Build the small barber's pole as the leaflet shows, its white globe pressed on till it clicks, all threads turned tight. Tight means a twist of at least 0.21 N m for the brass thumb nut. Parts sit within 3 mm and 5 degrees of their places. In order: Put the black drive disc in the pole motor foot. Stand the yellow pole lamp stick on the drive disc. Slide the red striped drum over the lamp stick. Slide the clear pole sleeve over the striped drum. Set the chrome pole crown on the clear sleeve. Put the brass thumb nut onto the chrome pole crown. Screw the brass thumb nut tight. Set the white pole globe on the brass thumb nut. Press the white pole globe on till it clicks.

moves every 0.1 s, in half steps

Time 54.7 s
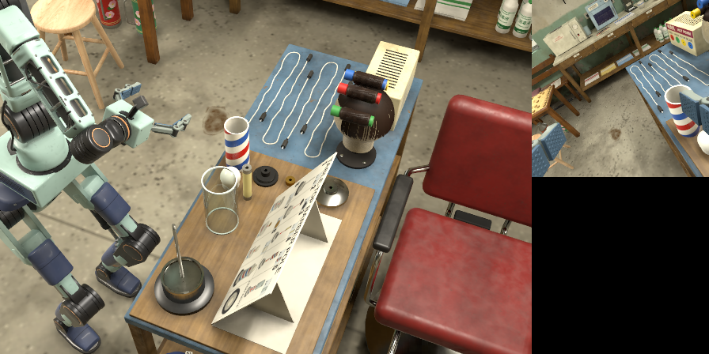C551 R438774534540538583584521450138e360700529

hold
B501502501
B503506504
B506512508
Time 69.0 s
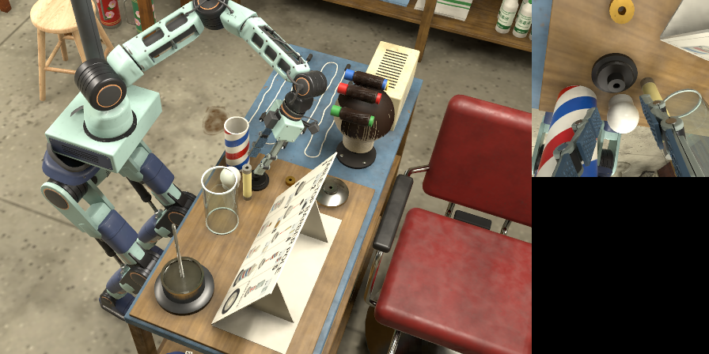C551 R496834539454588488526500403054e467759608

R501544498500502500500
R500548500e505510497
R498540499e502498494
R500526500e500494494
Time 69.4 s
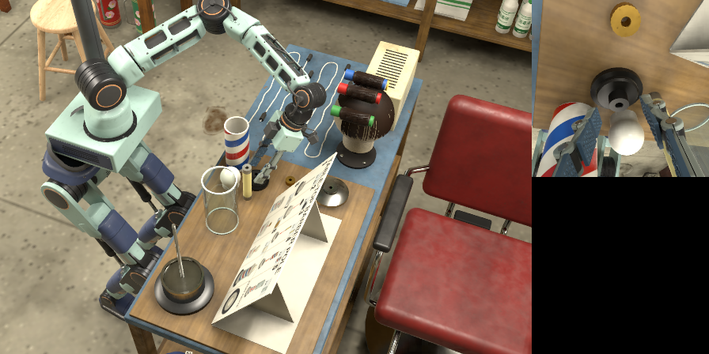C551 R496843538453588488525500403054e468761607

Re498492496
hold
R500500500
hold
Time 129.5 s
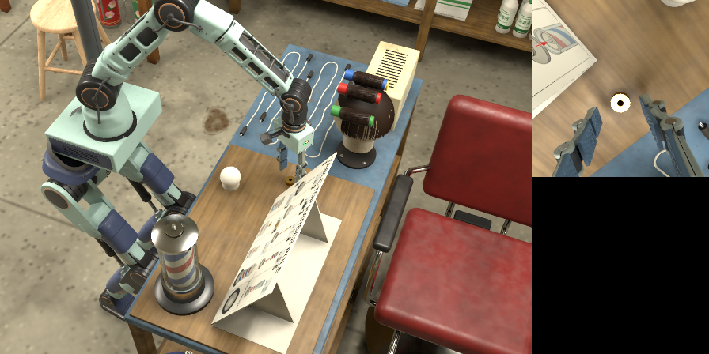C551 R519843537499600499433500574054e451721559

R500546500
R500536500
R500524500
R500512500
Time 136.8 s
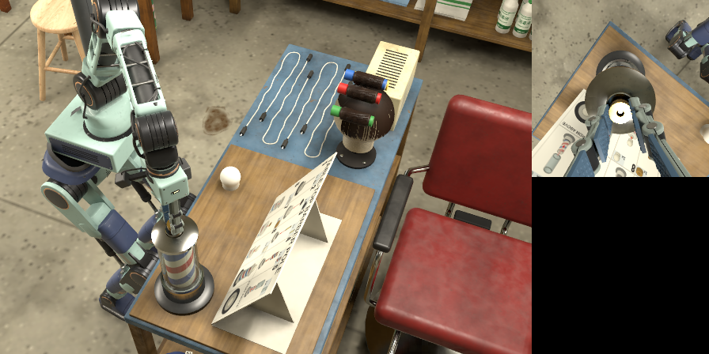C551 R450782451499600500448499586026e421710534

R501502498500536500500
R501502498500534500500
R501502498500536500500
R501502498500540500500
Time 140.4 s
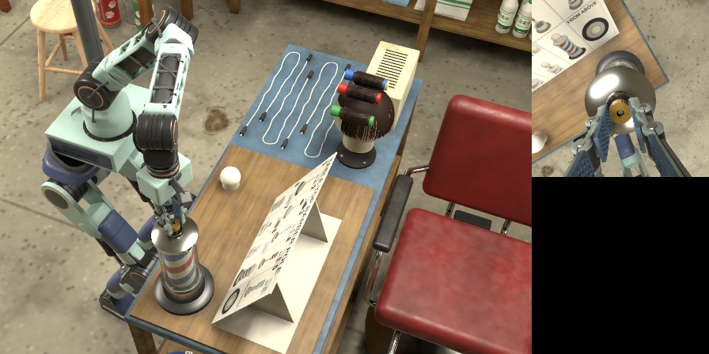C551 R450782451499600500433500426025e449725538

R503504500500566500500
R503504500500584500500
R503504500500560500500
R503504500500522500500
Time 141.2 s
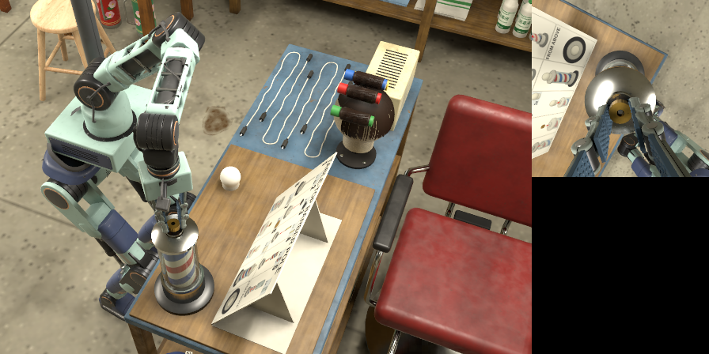C551 R450782451499600500405499468025e452728538

R503502500500450500500e493492502
R498500499500410500500
R497500500500394500500
R499498502500392500500
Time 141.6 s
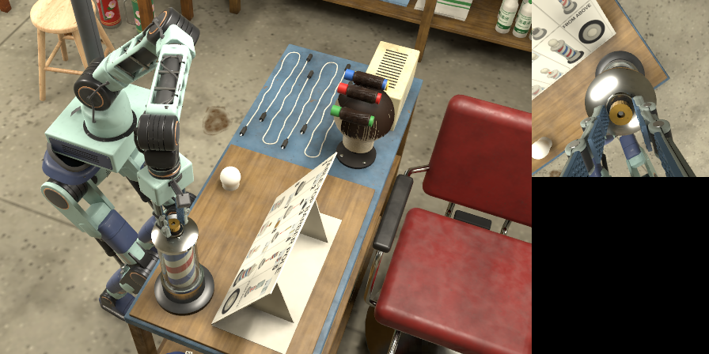C551 R450783451499600500438499422036e449724538

R500498500500392500500
R500500500500390500500e473480497
R500500500500388500500
R500500500500390500500
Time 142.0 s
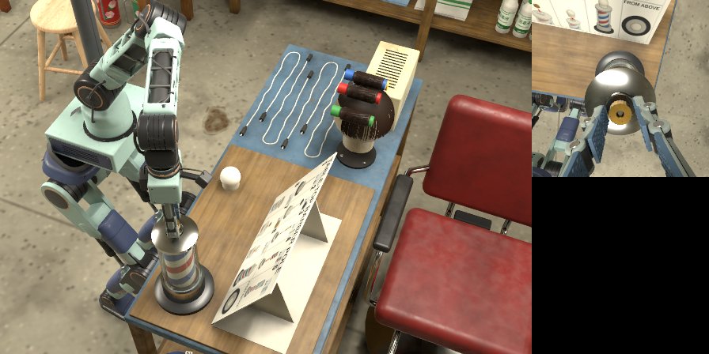C551 R451783451499600500516500401036e442719539

R498498499500390500500
R500500500500390500500
R500500500500392500500
R500500500500390500500e480488496
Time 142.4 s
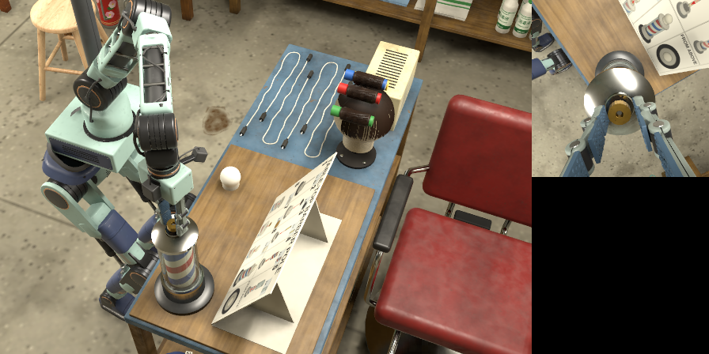C551 R451783451499600500584501446036e435715538

R500498500500392500500
R502500501500392500500
R499500502500392500500
R498500499500390500500
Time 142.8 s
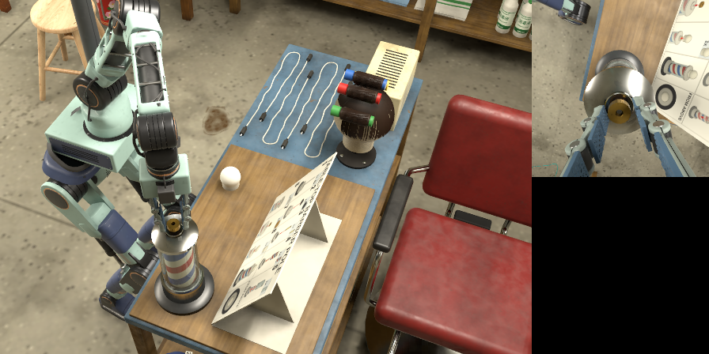C551 R450783451499600500597501525036e430713537

R500500500500390500500
R500500500500390500500
R500500500500392500500
R500500500500392500500
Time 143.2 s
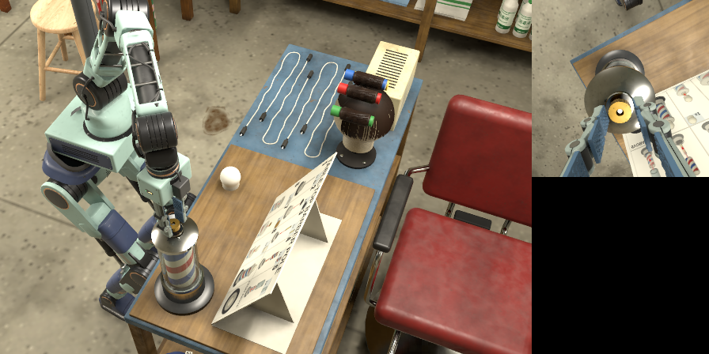C551 R450783451499600500547500589036e425711535

R500500500500390500500e490498496
R500498500499390502500
R500500500500390500500
R498500499500392500500
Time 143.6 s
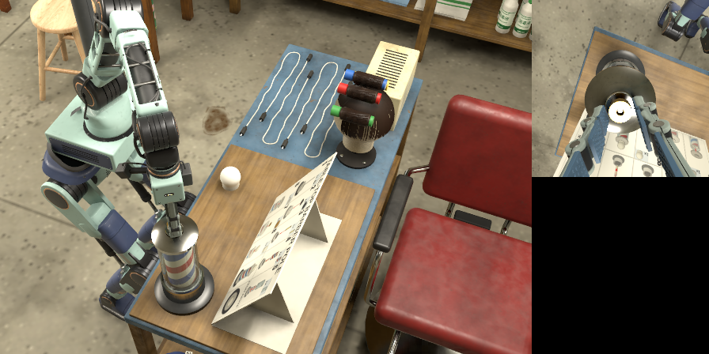C551 R451783451499600500466499594036e422710534

R500500500500390500500
R502500501500390500500
R500500500500390500500
R498500499500398500487
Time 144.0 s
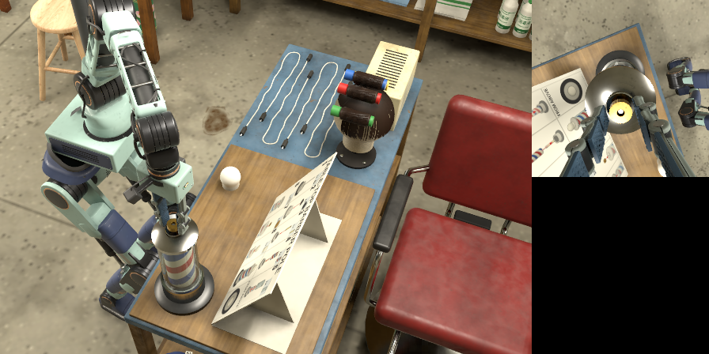C551 R451783451499600501412499547036e419710533

R500500500500436500500
R500500500500474500500
hold
hold
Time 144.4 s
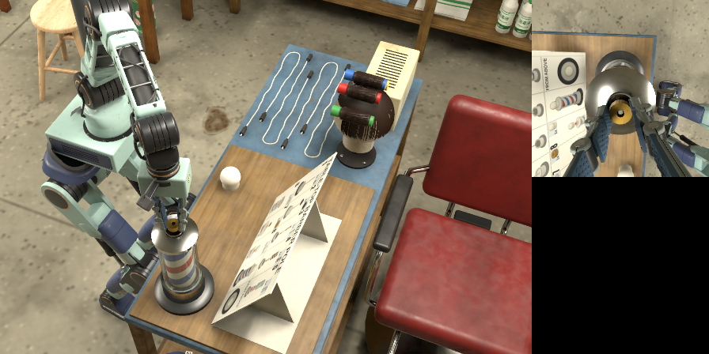C551 R450783451499600500400499509027e417710532

R500500500498548499500
R500500500498594499500
R502500501500608500500e520504507
R502500501500604500500
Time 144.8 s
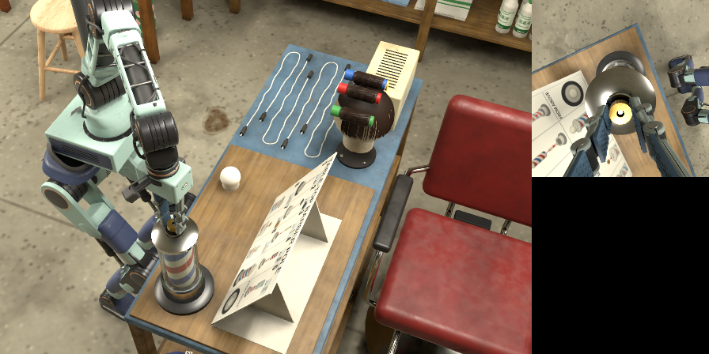C551 R450783451499600500414499551027e420710533

R502500501500580500500
R503500500500552500500
R503500500501538498500
R503500500501536498500
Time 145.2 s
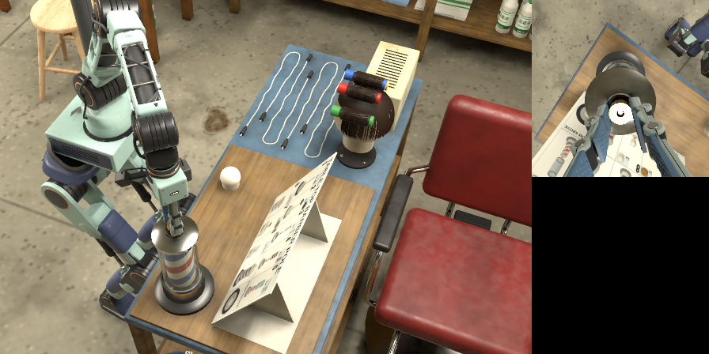C551 R450783451499600500456499590027e421710534

R503500500500536500500
R503500500500542500500
R503500500500566500500
R503500500500588500500
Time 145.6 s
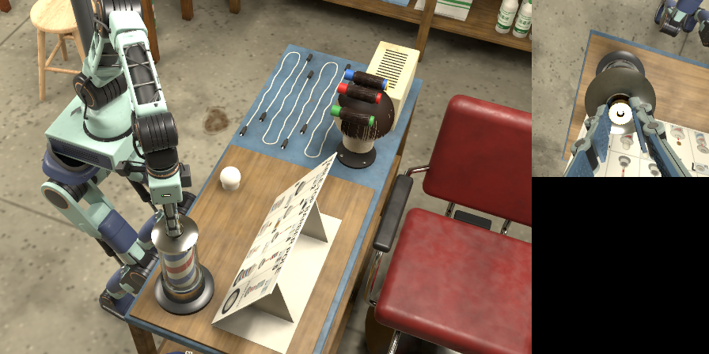C551 R450783451499600500484499599027e423711534

R503500500500576500500
R503500500500554500500
R503500500498540499500
R501500498498536499500
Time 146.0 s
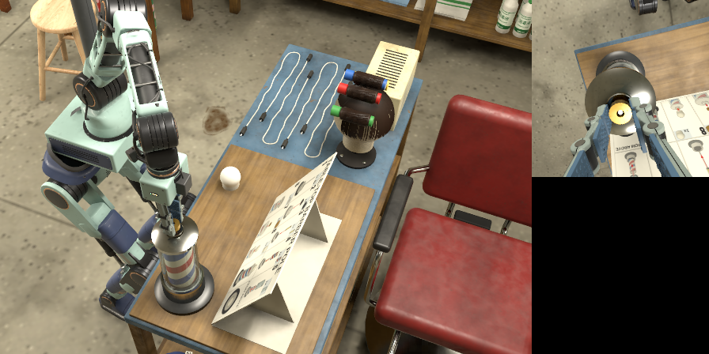C551 R450783451499600500534500594027e425711535

R501500498500534500500
R501500498500540500500e514504502
R501500498500568500500
R501500498500596500500
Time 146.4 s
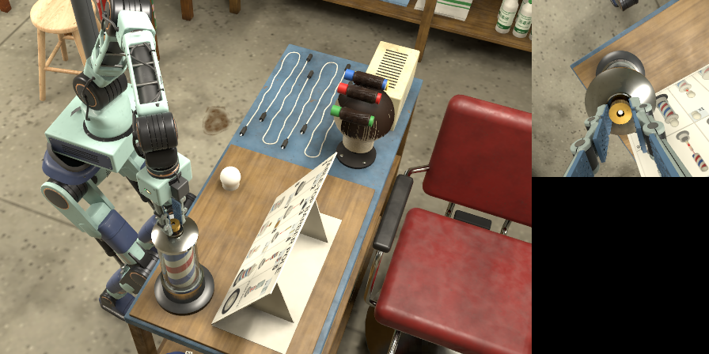C551 R450783452499600500569500573027e427712536

R501500498500608500500
R501500498498606499500
R501500498498580499500
R501500498500552500500
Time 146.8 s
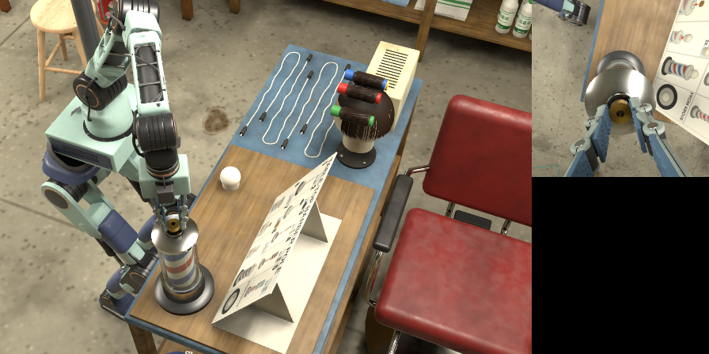C551 R450783452499600500600501508027e430713537

R501500498500538500500e516508503
R501500498500536500500
R501500498500536500500
R501500498500542500500
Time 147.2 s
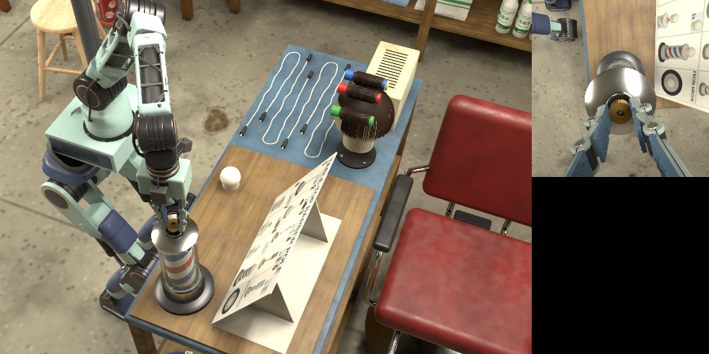C551 R450783451499600501599501483027e433714537

R501500498499568502500
R501502498499594502500
R501502498498606499500
R501502498498610499500e530516505
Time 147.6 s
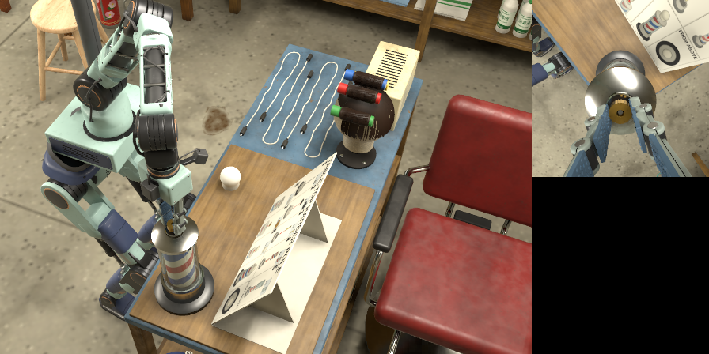C551 R450783451499600500566501425027e437716538

R501502498500612500500
R501502498500606500500
R501502498500578500500
R501502498500552500500
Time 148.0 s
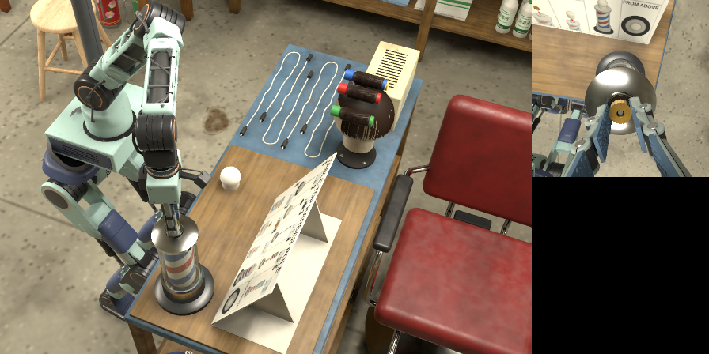C551 R450783451499600500498500400027e443720538

R501502498499538502500
R500502500499536502500
R500502500500536500500e516512500
R500502500500540500500
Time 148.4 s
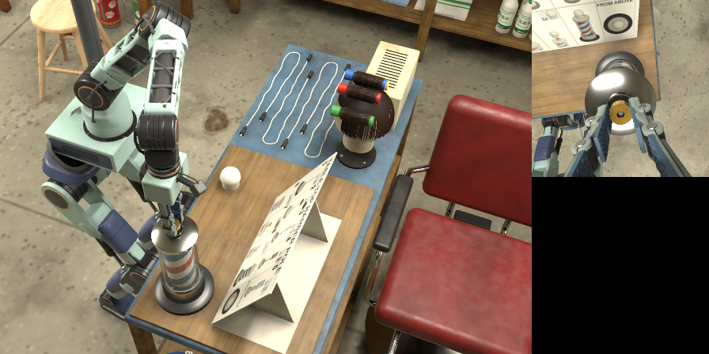C551 R451783451499600500473500404025e446722539

R500502500500566500500
R500502500500590500500
R500502500500576500500
R500502500500552500500
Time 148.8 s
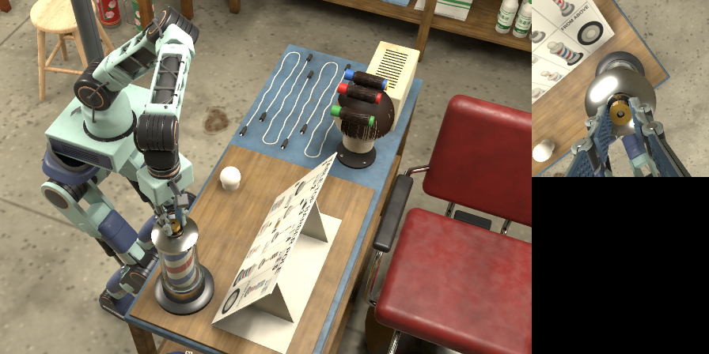C551 R450783451499600500428499431025e449725538

R500502500500540500500
R502502501500536500500e515514498
R502502501500536500500
R502502501500534500500
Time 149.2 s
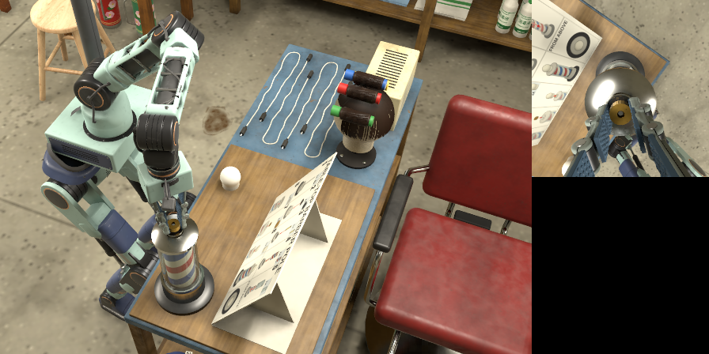C551 R450783451499600500409499459025e452728538

R502502501500520500500
hold
hold
R502502501500498500510
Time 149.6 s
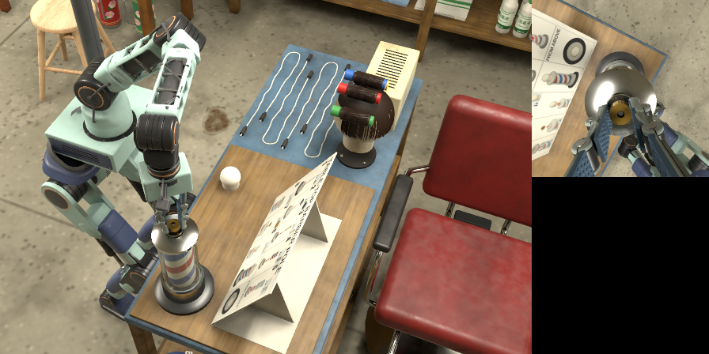C551 R450783451499600500405499468025e453728538

R502500501500488500500
R502500501503450500500
R500500500500410500500
R497498497500394500500
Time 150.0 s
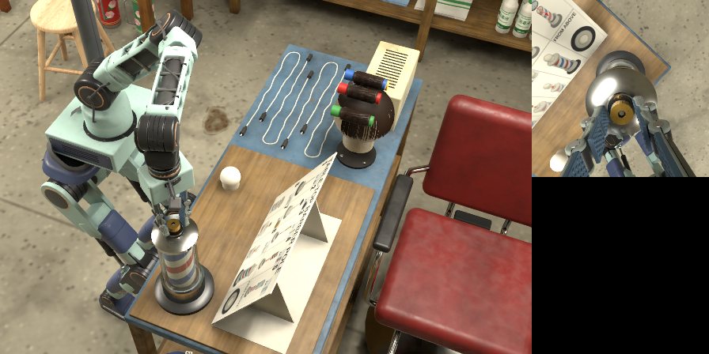C551 R451783451499600500423499437036e450726538

R499498502500390500500e473476503
R500500500500392500500
R500500500500390500500
R498498499500390500500
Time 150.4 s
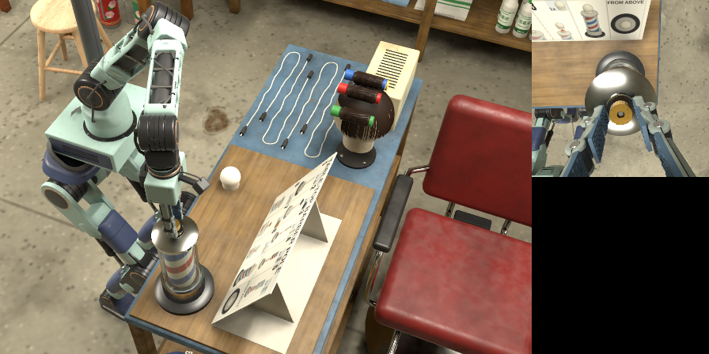C551 R451783451499600500495500400036e443720538

R500498500500392500500
R500500500500390500500e474484499
R500500500500390500500
R500500500500390500500
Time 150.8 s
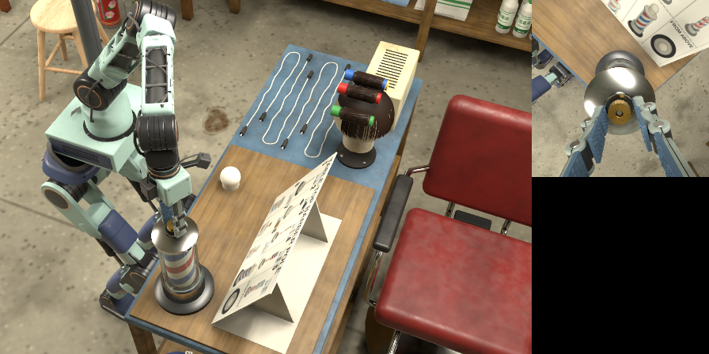C551 R451783451499600500571501429035e437716538

R499498502500392500500
R500500500500390500500
R500500500500390500500
R500500500500390500500
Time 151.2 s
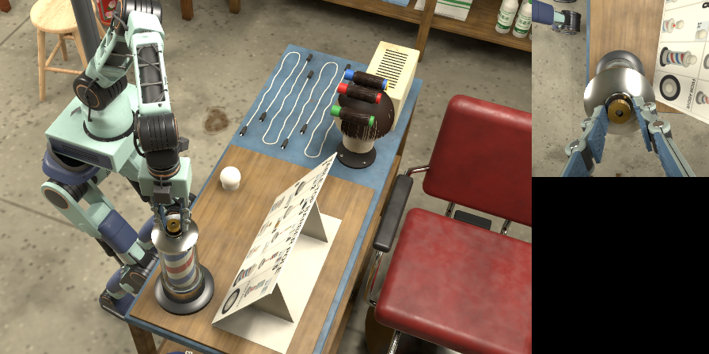C551 R451783451499600500600501505036e431713537

R500500500500392500500e484494494
R498500499500392500500
R500500500500392500500
R499498502500390500500
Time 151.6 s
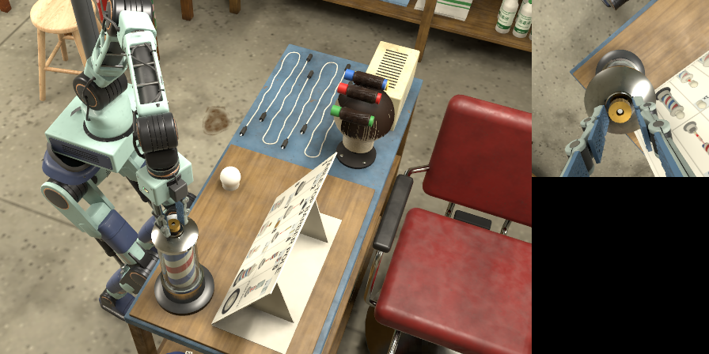C551 R451783451499600500572500570036e426711536

R500500500500390500500
R500500500500392500500
R500500500500392500500
R500500500500390500500
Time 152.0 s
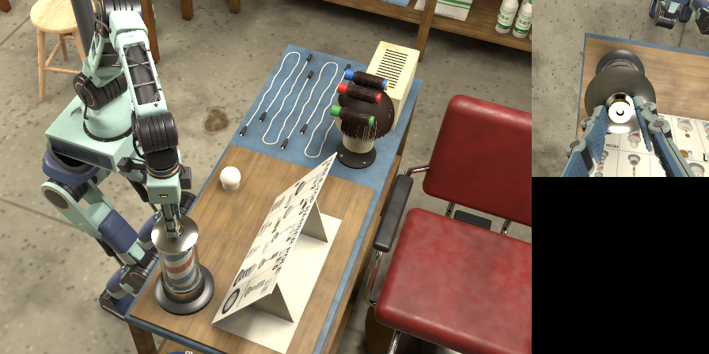C551 R451783451499600500486499599035e422710534

R500500500500392500500
R500500500500392500500e491498498
R500500500500390500500
R500500500500392500500
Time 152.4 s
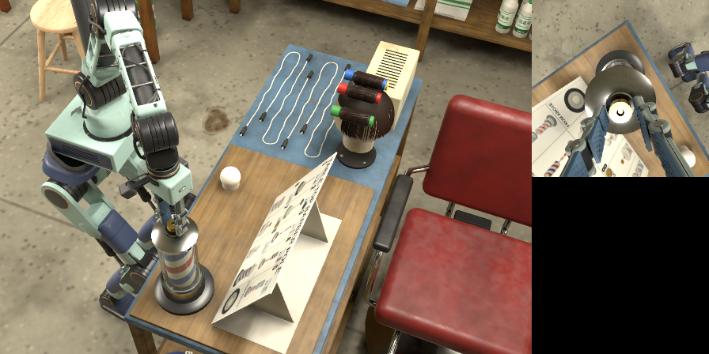C551 R451783452499600501417499556035e420710533

R498500499500398500488
R500498500498432499500
R500500500498476499500
R500500500500496500500
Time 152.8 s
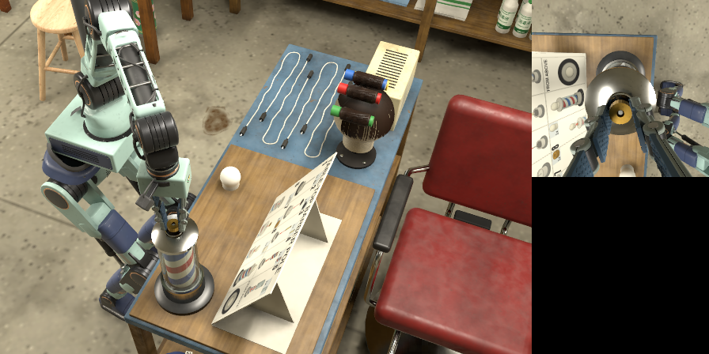C551 R450783451499600500400499509027e417709533

hold
R500500500500500500496
hold
R500500500500508500500
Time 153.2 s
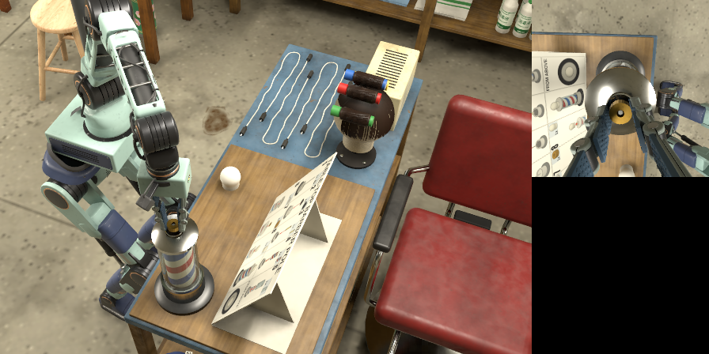C551 R450783451499600500400499510027e417709532

R500500500500546500500
R502500501500588500500
R502500501500606500500
R502500501500610500500
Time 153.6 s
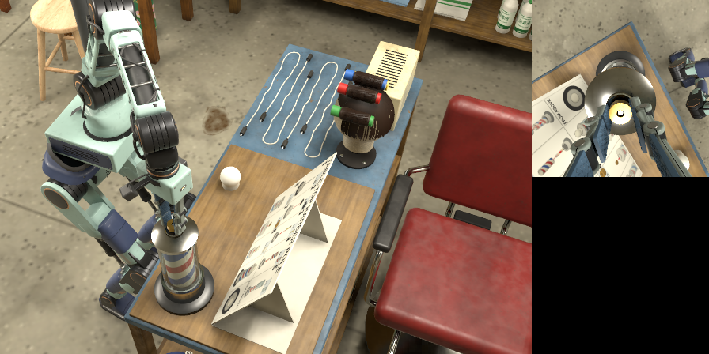C551 R450783451499600500426499567027e419710533

R502500501500612500500e520504507
R503500500500612500500
R503500500500610500500
R503500500500612500500
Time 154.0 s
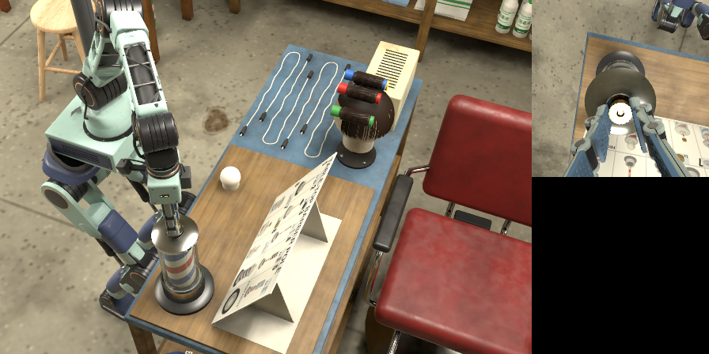C551 R450783451499600500491499600027e423711534

R503500500500610500500
R501500498498608499500
R501500498498610499500e522506509
R501500498500610500500
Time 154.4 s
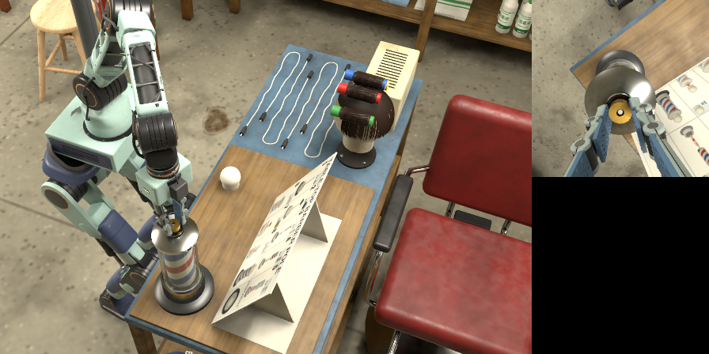C551 R450783451499600500575500566027e427712536

R501500498500612500500
R500500500500604500500
R502500501500580500500
R502500501500552500500
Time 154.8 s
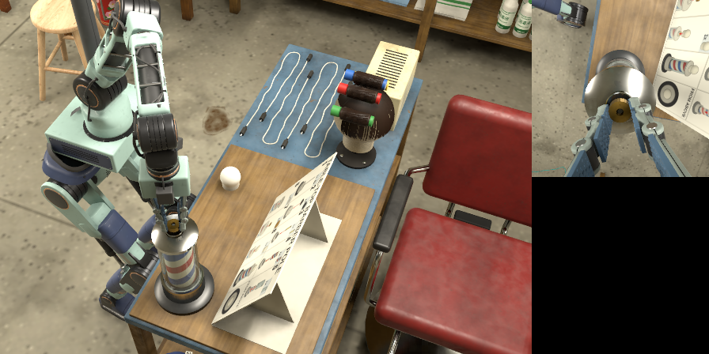C551 R450783451499600500600501504025e431713537

R502500501500538500500
R502500501500536500500
R502500501500536500500
R502500501500542500500e516506503
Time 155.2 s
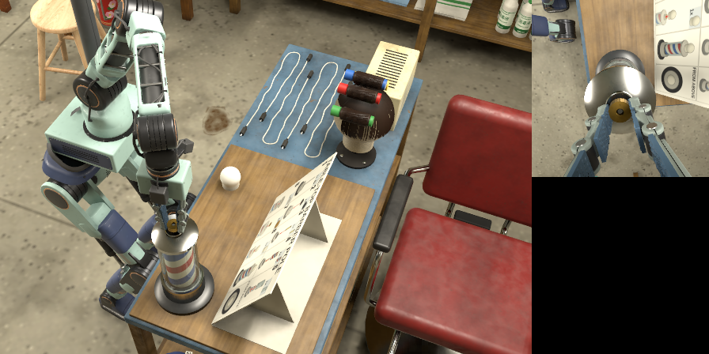C551 R450783451499600500597501476025e432714537

R502500501500566500500
R502500501500594500500
R503502503500606500500
R504502501500610500500e531518504
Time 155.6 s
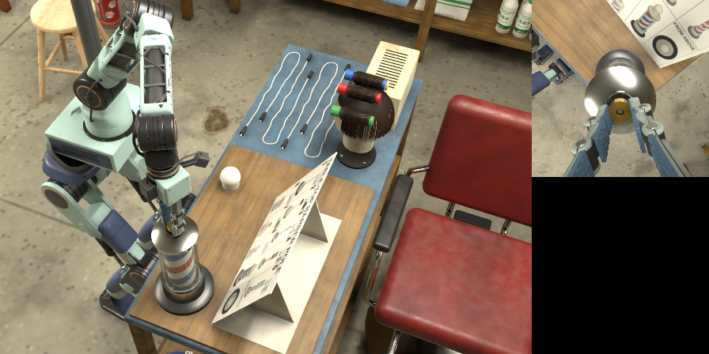C551 R450783451499600500558501418025e437716538

R504502501500610500500
R504502501498610499500
R503502500498610499500e531524504
R504502498500604500500
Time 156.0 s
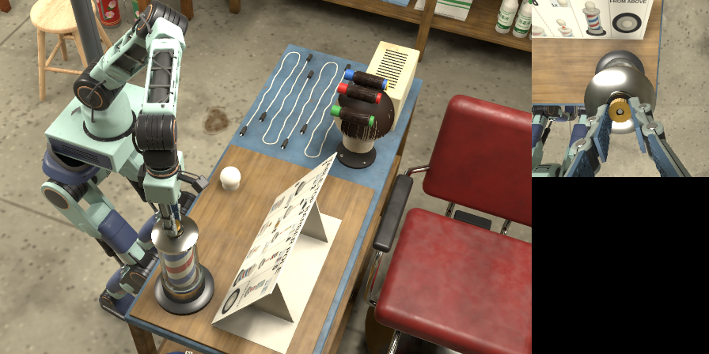C551 R450783452499600500478500402025e444720539

R504502498500578500500
R504502498498552499500
R504502498498540499500
R504502498500536500500
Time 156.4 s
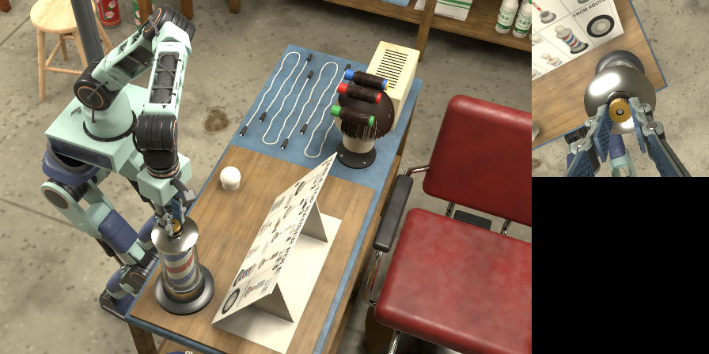C551 R450783452499600500441500419025e447723539

R504502498500534500500
R504502498500540500500
R504502498498566499500e523520499
R504502498498588499500
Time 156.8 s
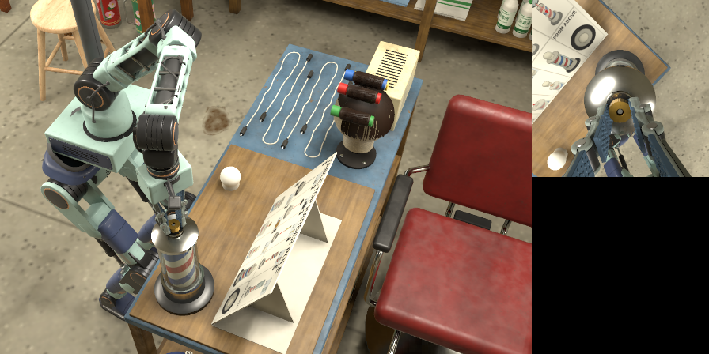C551 R450783452499600500413499451025e450726538

R504502498500560500500
R503502497500522500500
hold
hold
R501500498500500500500
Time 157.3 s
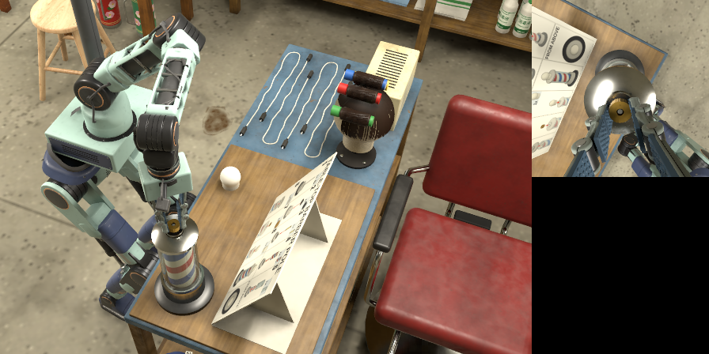C551 R450783452499600501405499468025e453728538

hold
hold
hold
R500500500500500500500
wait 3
R500500500500498500510
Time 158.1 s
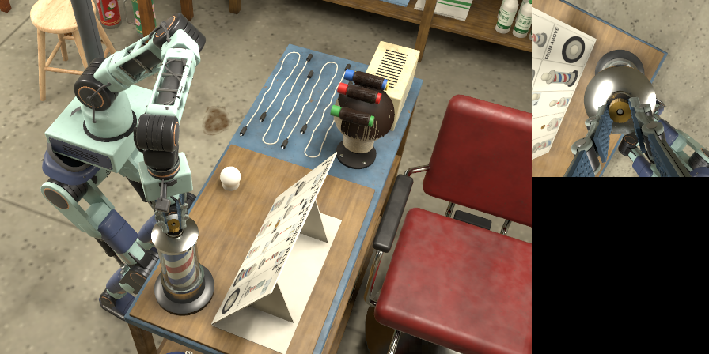C551 R450783452499600501405499469025e453728538

R501502498500496500500
R503504497498486499500
R501502498498450499500
R500500500500412500500
